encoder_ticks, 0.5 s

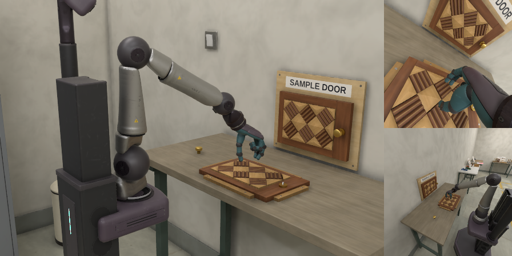R joints 64 4 46 118 -2 22 -2, 475 -121 875, 0 -1 -100, 97 -25 1, 51, tips 15 13 125, 24 79 126, 6 79 126, -10 40 66, -22 39 59. Torso joints 495. Base. Camera -620 -1150 1377, 61 75 -26, 78 -63 0
2774,2090,2573,3390,2022,2300,2023,51,15,13,125,24,79,126,6,79,126,-10,40,66,-22,39,59,495,0,0,2048

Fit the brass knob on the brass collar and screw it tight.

2657,2095,2709,3393,1970,2307,2093,38,15,19,124,24,73,125,6,74,125,-10,40,66,-21,39,59,494,0,0,2048
